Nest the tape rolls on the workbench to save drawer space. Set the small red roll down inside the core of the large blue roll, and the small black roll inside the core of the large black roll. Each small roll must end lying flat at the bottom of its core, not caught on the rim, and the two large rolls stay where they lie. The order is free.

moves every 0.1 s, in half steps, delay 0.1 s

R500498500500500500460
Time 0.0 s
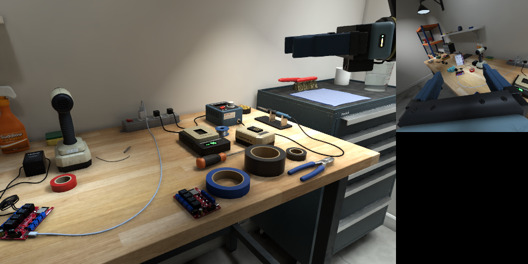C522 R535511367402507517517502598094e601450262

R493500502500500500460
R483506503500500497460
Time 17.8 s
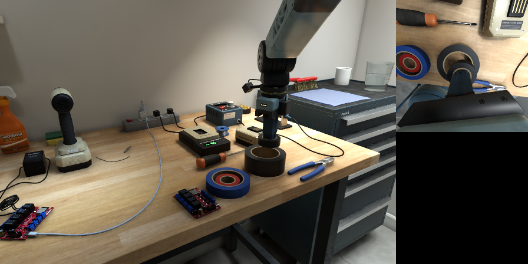C522 R545580426500600500564500577004e550472327

R493506496
R497504497
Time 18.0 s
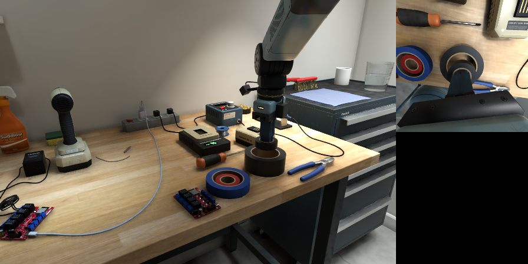C522 R544581425500600500564500577004e549472326

hold
hold
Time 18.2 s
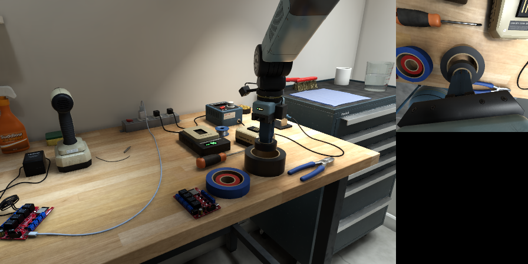C522 R544582425500600500564500577004e549472326

hold
R500508500
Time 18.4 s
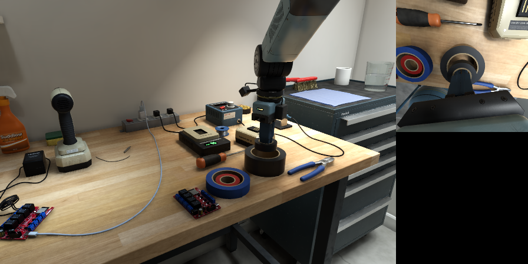C522 R544582425500600500564500577004e549472326

R500520500499500499500
R500536500
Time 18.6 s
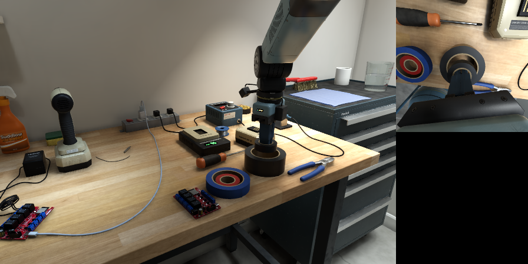C522 R544584425500600500564500577004e549472327

R500548500
R500552500
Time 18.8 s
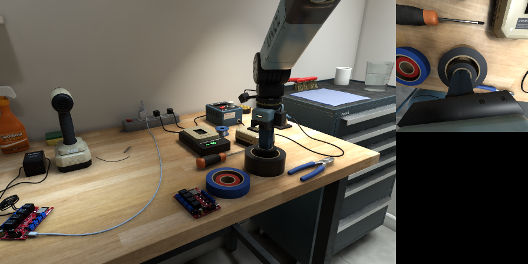C522 R544588425500600500564500577004e548474328

R500548500
R501532499e486516512
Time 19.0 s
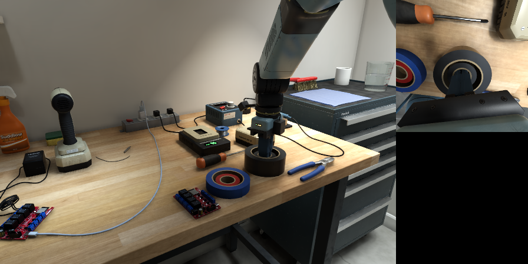C522 R544594426500600499564500577004e546476331

R501520499500500500495
R499508499
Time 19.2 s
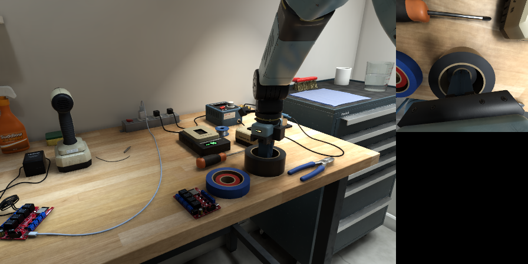C522 R544598425500600499564500577004e545478332

R500502500
hold
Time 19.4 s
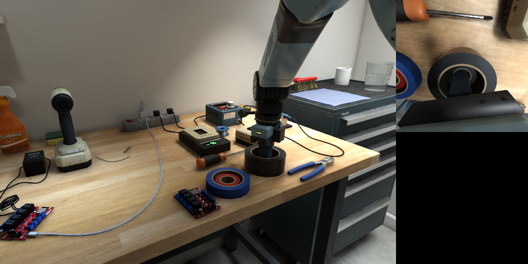C522 R544599426500600499564500577000e544478333

hold
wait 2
R500490500
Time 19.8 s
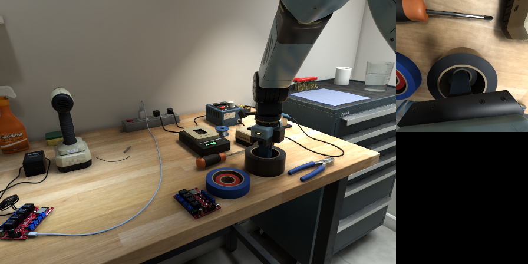C522 R544599426500600499564500577000e544478333

R500482500
R500472497
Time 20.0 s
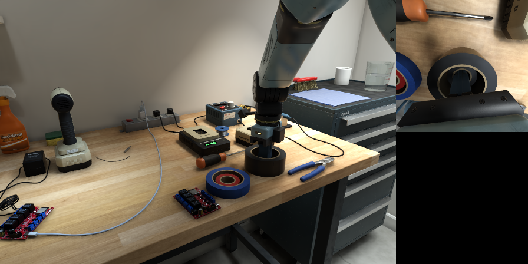C522 R544598426500600499564500577000e544478333

R499462499
R499446499
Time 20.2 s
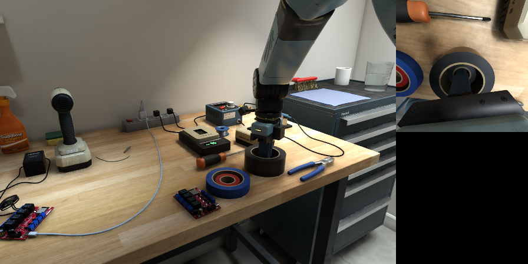C522 R544596426500600499564500577000e545477332

R500434497503500503540
R500422494510500510540
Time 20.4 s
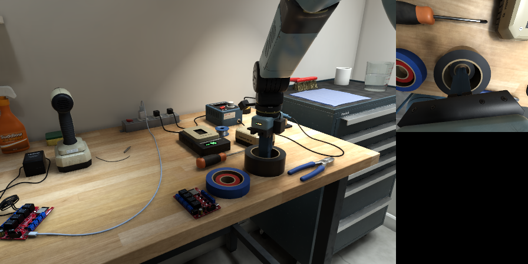C522 R544591426500600499564500577000e546475330

R501418490515500517540
R503424476518500522540
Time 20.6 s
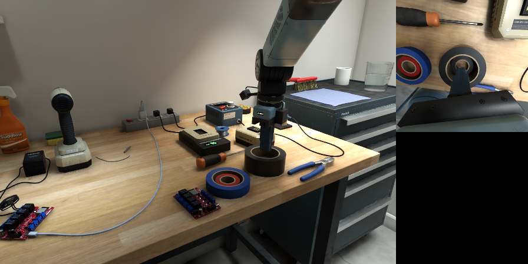C522 R544583425497600503564500577000e550471326

R509432464521500525540
R511434456522500526540
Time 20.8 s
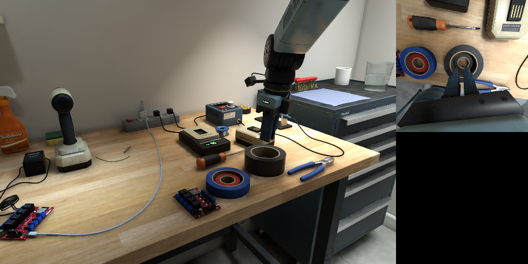C522 R544575423489599509564500577018e557465319

R511436453522500526540
R511438453522500526540
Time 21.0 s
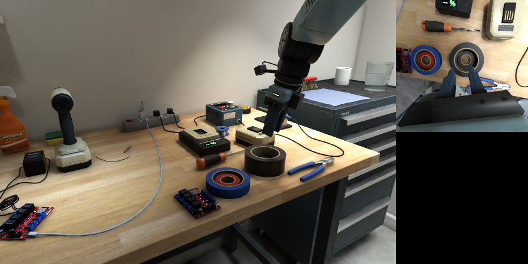C522 R545568419480596517564500577036e567459311

R511440456521500525540
R510450463516500521540
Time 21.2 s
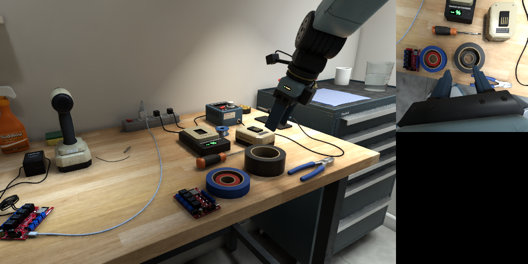C522 R546562414471592525564500577054e577454302

R508460471513500515500
R504474481509500511500
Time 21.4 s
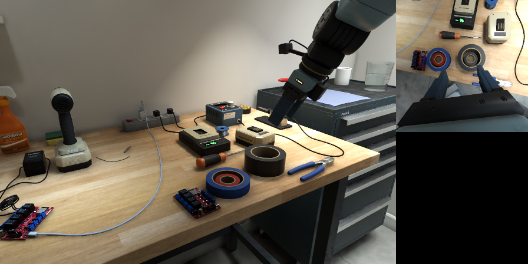C522 R547557410465589530565500576068e585451295

R502484489504500507500
hold
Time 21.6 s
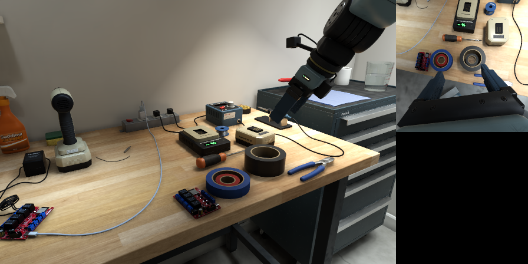C522 R548553407460585534565500576090e590450291

hold
hold
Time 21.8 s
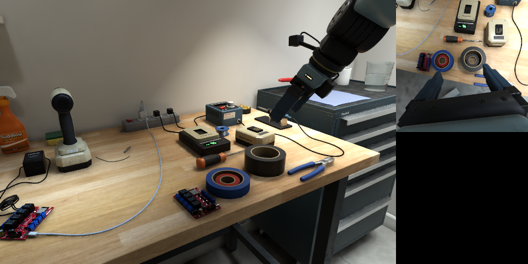C522 R548553407459584535564500576094e591450290

hold
hold
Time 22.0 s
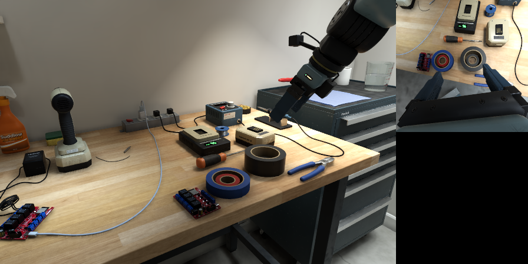C522 R548553407459584535564500576094e591450290

hold
hold
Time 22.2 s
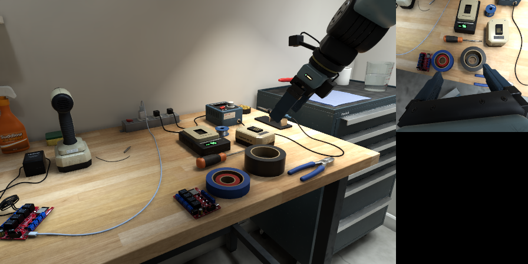C522 R548553407459584535564500576094e591450290

hold
hold
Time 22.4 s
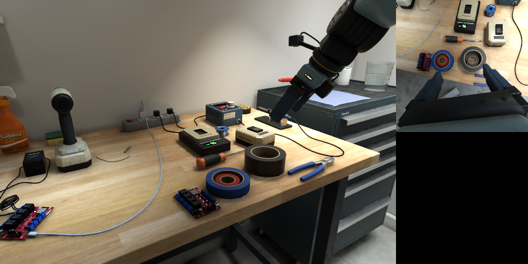C522 R548553407459584535564500576094e591450290

hold
hold
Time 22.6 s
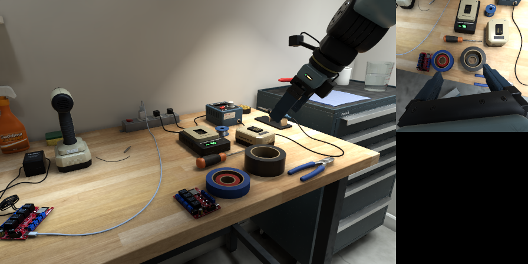C522 R548553407459584535564500576094e591450290

done
